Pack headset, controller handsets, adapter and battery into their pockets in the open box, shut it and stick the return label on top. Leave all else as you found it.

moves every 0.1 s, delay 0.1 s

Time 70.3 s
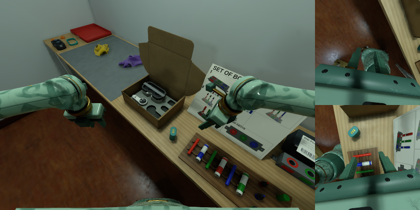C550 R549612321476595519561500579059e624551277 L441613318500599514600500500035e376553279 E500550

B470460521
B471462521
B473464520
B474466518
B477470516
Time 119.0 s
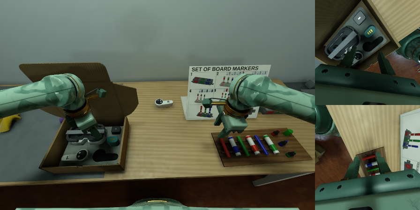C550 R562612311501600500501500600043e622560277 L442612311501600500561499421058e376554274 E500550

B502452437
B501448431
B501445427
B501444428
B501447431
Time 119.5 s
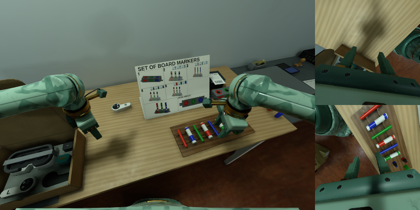C550 R561612311500600500501500600043e619560278 L441612311500600500561500421058e373554272 E500550

B501451436
B501459446
B501468458
B501479472
B501489486
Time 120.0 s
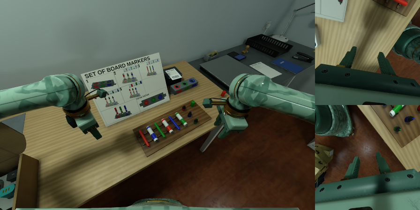C550 R561612311500600500501500600043e621560276 L441612311500600500561500421058e375554275 E500550

hold
hold
hold
hold
hold
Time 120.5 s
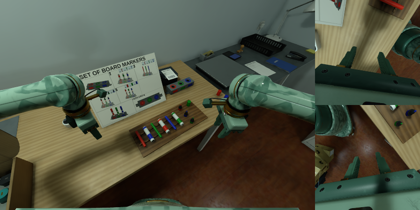C550 R561612311500600500501500600043e624560275 L441612311500600500561500421058e378554276 E500550

hold
hold
L490503507
L480507515
L469511522
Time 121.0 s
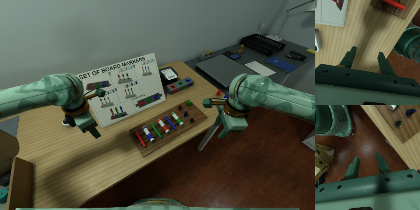C550 R561612311500600500501500600043e623560275 L438613314500600500561500421058e377554275 E500550

L462514527501500500500
L459515529
L458516530
L458515531501499500500
L459515531
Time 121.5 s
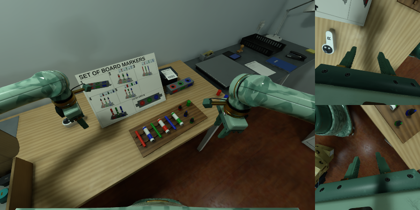C550 R561612311500600500501500600043e624560275 L417621328500600500561500421058e375556271 E500550

L459515532501500500500
L460515533
L461515533
L463515532
L470512527
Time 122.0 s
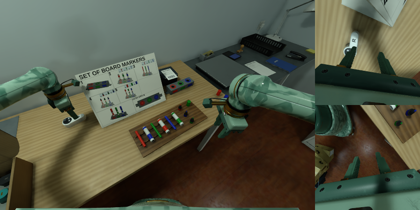C550 R561612311500600500501500600043e624560275 L396630346501600500562499421058e379560275 E500550

L478509520
L488504511501500501500
hold
L501499501
hold
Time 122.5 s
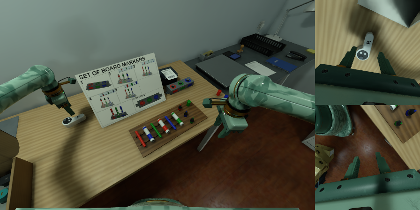C550 R561612311500600500501500600043e624560275 L388633353501600500562500421058e385563282 E500550

L501502500
L500512498
L500523497
L500530497
L500532499
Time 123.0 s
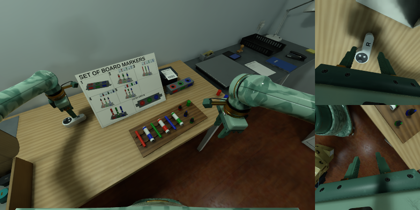C550 R561612311500600500501500600043e624560275 L388640352500600500562500421058e386565282 E500550

L501530499
L500525499
L500514500
L500504500
hold
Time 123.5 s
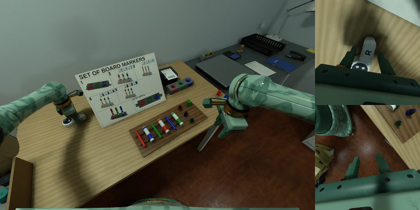C550 R561612311500600500501500600043e624560275 L388653352501600500562500421058e392572284 E500550

L500499499500500501460
L500499500500500500460
L500499500500500500460
L500499500500500500470
hold
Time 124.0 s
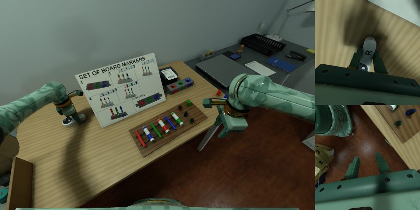C550 R561612311500600500501500600043e624560275 L388653352500600500562500421030e392572284 E500550

hold
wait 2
R510499496 L500487499
R522499492 L500473499
R534499487 L500460499
R542500483500500500497 L502454498e483477494
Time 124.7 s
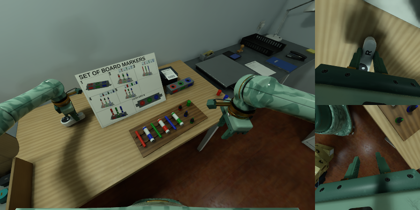C550 R566612309500600500501500600043e627559271 L388647352500600500562500421030e389569282 E500550

R545500483 L507460492499502500500
R543500484 L514470484498504500500
R535499487 L525477475498505500500
R525499490500499500500 L535480469498507500500
R514499495 L542483469497508500500
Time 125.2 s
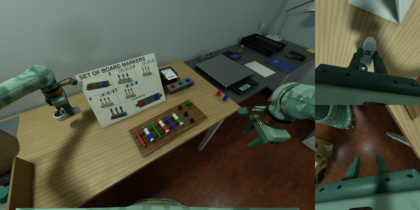C550 R587612302500600500501500600040e637549250 L394628346499600499558500418030e380560276 E500550

R505500498 L546486471497508500500
L549488475498508500500
L550490478498508499500
L551492481498508499500
L553493484499508499500
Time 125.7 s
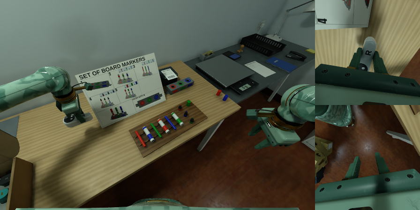C550 R591612300500600500500500600040e638547247 L418621331499600497545498411030e378558274 E500550

L555493488500507499500
L554494490500507500500
L554495492500508500500
L553496493500507499500
L554496494501507499500
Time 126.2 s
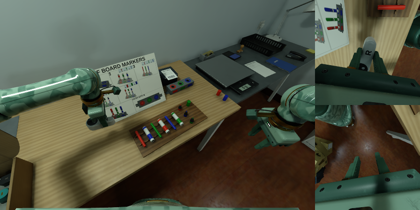C550 R591612300500600500500500600040e638547247 L447618325498600496532497405030e388560286 E500550

L554497494501507499500
L554496494501507499500
L554496494501507499500
L554497495501507499500
L553497494501507500500
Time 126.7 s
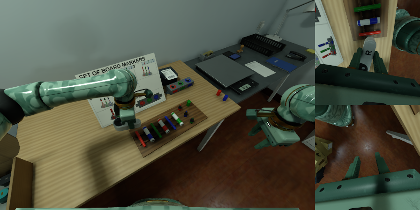C550 R591612300500600500500500600040e638547247 L477616322499600498519498402030e409561300 E500550

L554497493501507500500
L555497494501507499500
L553497494501507499500e549503506
L551497494501507499500
L542497495501506499500
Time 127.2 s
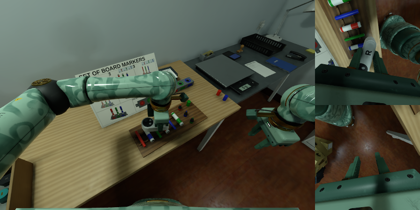C550 R591612300500600500500500600040e638547247 L507615319499600499506499400030e435561307 E500550

L531498497501504499500
L516499499
hold
hold
hold
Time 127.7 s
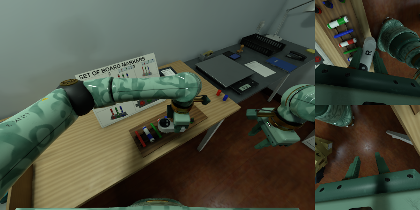C550 R591612300500600500500500600040e638547247 L521615317500600500500500400030e449561307 E500550

hold
hold
B500501501
B498505503
B496511507
B494517511
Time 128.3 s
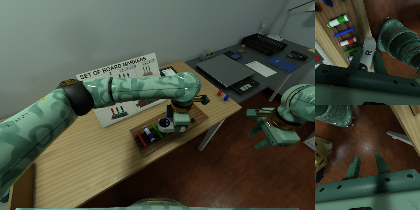C550 R590612300500600500500500600040e638547246 L520615317500600500500500400030e449561307 E500550

B492523515
B491529519
B489533521
B487538524
B485542527
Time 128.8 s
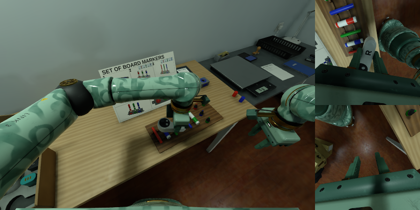C550 R591612300500600500500500600040e640547246 L521615317500600500500500400030e451561308 E500550

B484546530
B483548532
B482551534
B481554535
B480556536
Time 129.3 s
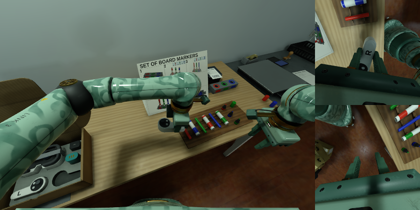C550 R590612300500600500500500600040e641547245 L520615317500600500500500400030e453561308 E500550

B480556536
B480556536
B480556536
B480555536
B481553535
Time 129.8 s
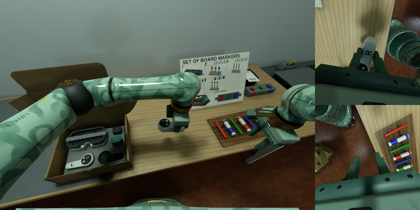C550 R591612300500600500500500600040e641547246 L521615317500600500500500400030e453561308 E500550

B482550533
B483547531
B485544529
B486541526
B487537523
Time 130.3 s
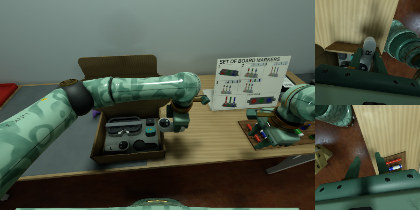C550 R591612300500600500500500600040e641547246 L521615317500600500500500400030e452561308 E500550

B489532521
B491526518
B493521514
B495516510
B497510506
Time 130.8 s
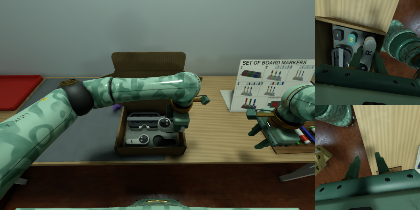C550 R591612300500600500500500600040e639547246 L521615317500600500500500400030e450561307 E500550

hold
hold
hold
hold
hold
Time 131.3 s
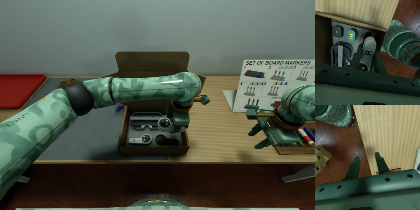C550 R591612300500600500500500600040e638547247 L521615317500600500500500400030e448561307 E500550

hold
hold
L497510501
L494523501500499500500
L494536500
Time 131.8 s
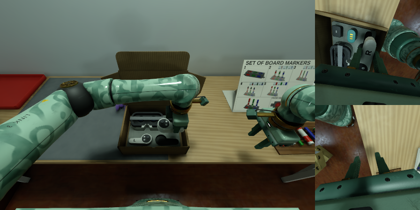C550 R591612300500600500500500600040e638547247 L520618318500600500500500400030e448562307 E500550

L496543498501499499500
L497542498
L499535498
L500530498
L500523499
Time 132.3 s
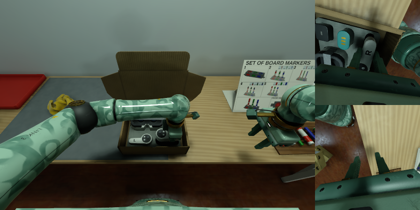C550 R591612300500600500500500600040e638547247 L518639317501600500502500400030e447575301 E500550

L500513499
hold
hold
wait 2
L499500500
L499501500500501501500
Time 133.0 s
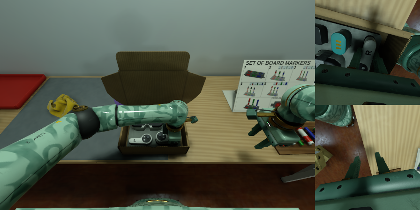C550 R591612300500600500500500600040e638547247 L518644317501600501501501400030e448578299 E500550

L499503500
L500505500
L500505500
L499505500
L499505499
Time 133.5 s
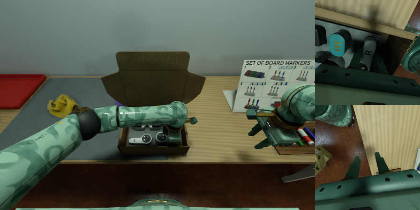C550 R591612300500600500500500600040e638547247 L518646317500600501501501400030e449579299 E500550

L499505499
L500505500
L500505500
L500504500
hold
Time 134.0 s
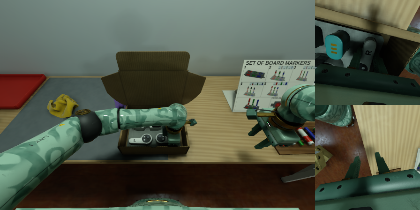C550 R591612300500600500500500600040e638547247 L518649317500600501501501400030e449581298 E500550

hold
R499499501500500501500 L500499499500500500511
R495497510501501505500 L500500499
R490494521501501509500 L499498500
R484492533501502514500 L499487500
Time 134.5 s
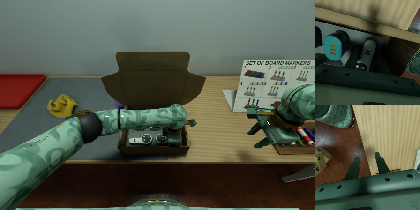C550 R590612302497600501500499600040e638547247 L518650317500600501501501400041e449581298 E500550

R480489542502503518500 L500473500
R478487546503503520500 L500460500
R478487546503503521500 L499453500
R477487546502503521500 L492455502500500498500
R477487547502503521500 L482462506500500495500
